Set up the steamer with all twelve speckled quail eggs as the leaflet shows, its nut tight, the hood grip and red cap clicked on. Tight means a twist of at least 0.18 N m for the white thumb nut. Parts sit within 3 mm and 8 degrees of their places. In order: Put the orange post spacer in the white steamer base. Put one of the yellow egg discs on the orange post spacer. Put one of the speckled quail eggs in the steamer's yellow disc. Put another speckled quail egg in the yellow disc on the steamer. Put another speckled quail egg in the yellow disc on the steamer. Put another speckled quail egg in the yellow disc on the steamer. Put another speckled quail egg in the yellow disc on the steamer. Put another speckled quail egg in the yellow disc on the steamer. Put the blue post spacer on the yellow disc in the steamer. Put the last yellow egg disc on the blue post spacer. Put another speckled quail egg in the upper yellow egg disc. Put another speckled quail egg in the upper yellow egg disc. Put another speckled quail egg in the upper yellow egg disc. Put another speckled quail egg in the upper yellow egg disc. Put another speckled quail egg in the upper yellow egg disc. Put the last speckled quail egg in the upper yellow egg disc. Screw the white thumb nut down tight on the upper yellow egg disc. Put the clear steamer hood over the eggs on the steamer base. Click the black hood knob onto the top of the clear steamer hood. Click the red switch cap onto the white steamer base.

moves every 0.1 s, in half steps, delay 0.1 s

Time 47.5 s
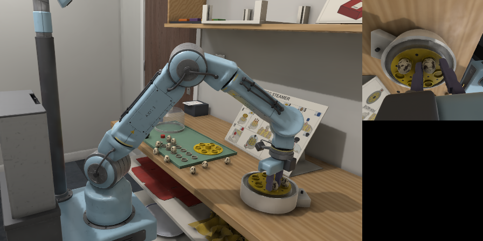C517 R577607447500600500422500438031e505518442

hold
R500482500
R500460500
R500434500e478486501
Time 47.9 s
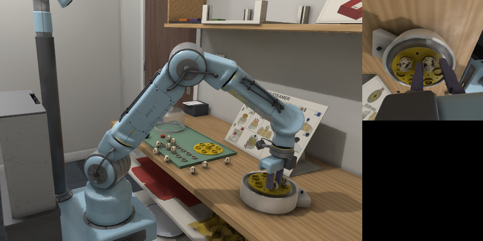C517 R577605447500600500422500438031e505517442

R500418502e472482502
R495412513500498500500e472480510
R489420535500492500500
R480462561498482500500
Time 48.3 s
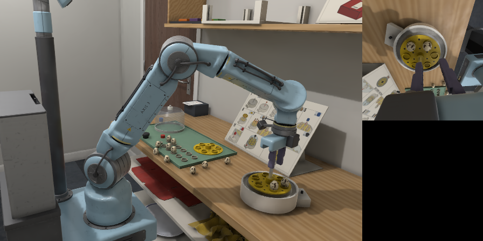C517 R576587449500600500423500437031e499514443

R472508582500474500500
R468532591500472500500
R466538591500472500500
R468540591500472500500
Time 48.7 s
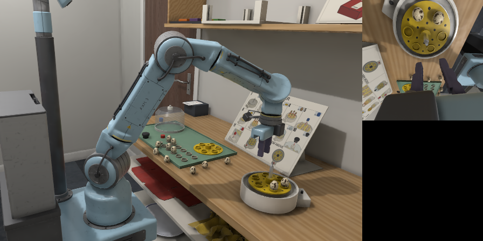C517 R570588467500600500436500423031e495511449

R468540591500474500500
R468540591500474500500e511506522
R470540588500472500500
R470540588500472500500
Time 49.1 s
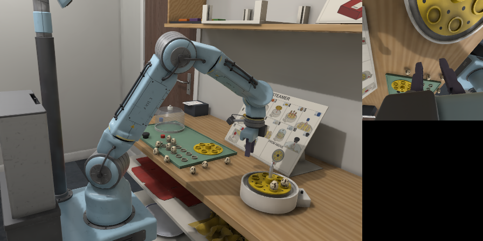C517 R564597487500600500453500412031e496511455

R468538591500474500500
R468540591500474502500
R468540589500474500500
R469538586502474500500
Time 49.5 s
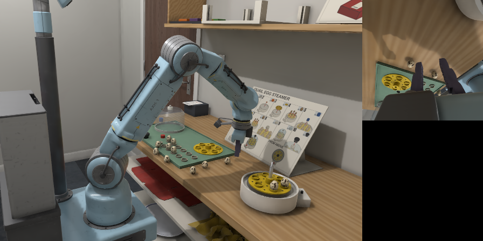C517 R557606507500600499472499404031e501514463

R472534580502476500500
R480526560500482500500e520518526
R486516538500488500500
R494508518
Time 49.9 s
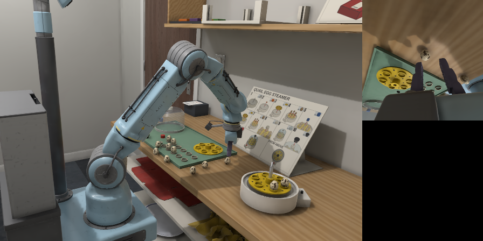C517 R552613522500600500487500401031e505518471

hold
hold
hold
R500510500
R500522500
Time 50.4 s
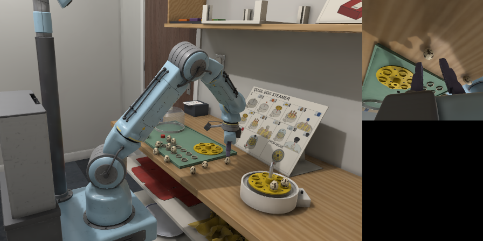C517 R552613523500600500488500401031e506519472

R502532500
R502536500
R502530500
R500520500500500500490
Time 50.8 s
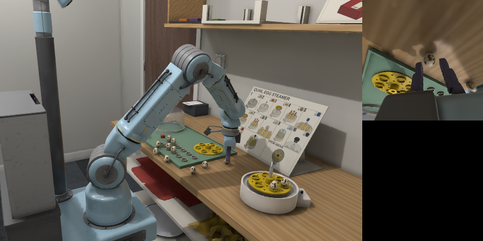C517 R552619523500600500488500401031e509521473

R500510498
R499502496
hold
hold
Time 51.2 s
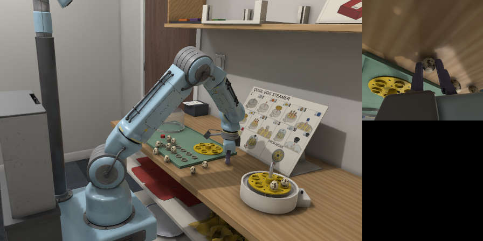C517 R552622523500600500488500401023e510522473

hold
R500482500
R503462495
R516448472500498500500
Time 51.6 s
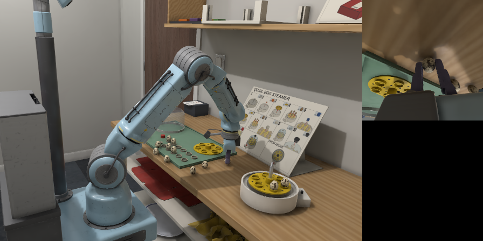C517 R552621523500600500488500401023e509521473

R533446446
R545450425500498500500
R548456418500496500500e495490448
R551458413500496500500
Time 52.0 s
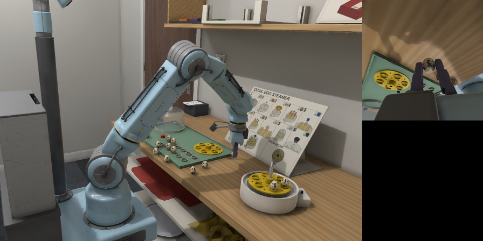C517 R559608510500600500490500400023e505517463

R552458409500496500500
R551458411500496500500
R551458413500496500500
R551458415500496500500
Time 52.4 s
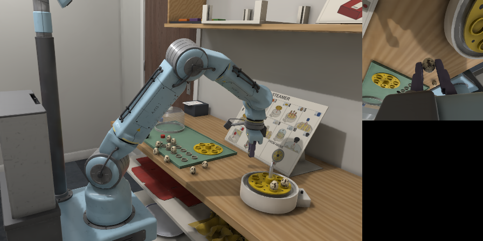C517 R569600493500600500493500400023e504516456

R551458415
R548460418500498500500e511510465
R545464423500496500500e513512466
R534472440e511512475
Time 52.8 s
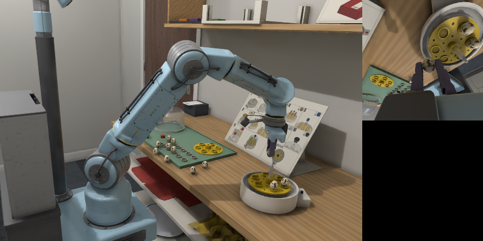C517 R580590472500600500496500400023e506518446

R522482460
R510490481
R505498495
hold
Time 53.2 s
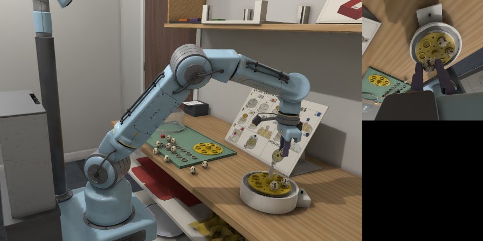C517 R584586465500600500497500400023e507519445

hold
R500516500
R500536500
R500558500
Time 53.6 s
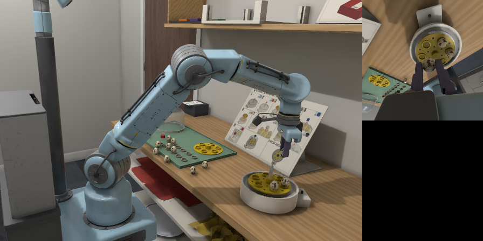C517 R585589465500600500497500400023e508520444

R498572500
R500566500
R500552500
R500536500500500498500
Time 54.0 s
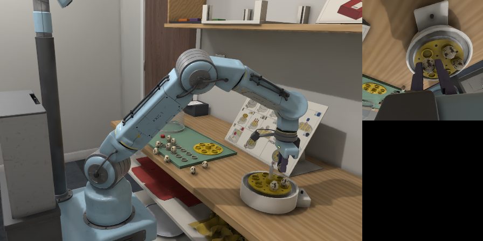C517 R584601465499600500497500400023e511522444

R500522500500500498503
R500510500
hold
R500500502
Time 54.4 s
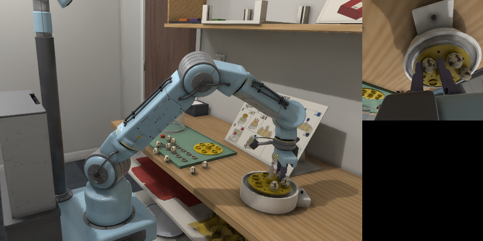C517 R585607465500600500497500400026e513524443

R500500502500498500505
R500500502
R500500502
hold
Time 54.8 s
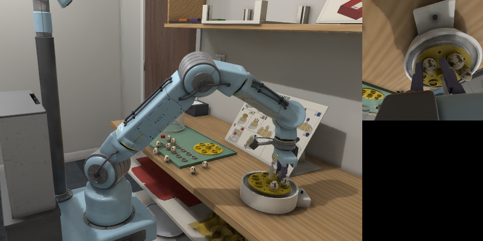C517 R585607465500600500498500400031e513524443

hold
R500500500
hold
R500496500
R500482500
R497464505
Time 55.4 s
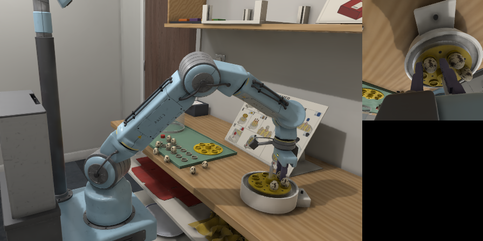C517 R585607465500600500498500400031e513524444

R489448523500494500500
R477448546500486500500e479480515
R466478571500478500500e484484520
R456516583500472500500e491490526
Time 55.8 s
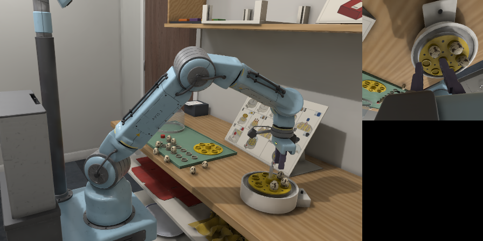C517 R582597470500600500502500400031e509520446

R447532587500468500500e494492528
R438532581500468500500e489490525
R427528571500470500500e482486522
R417526561500470500500
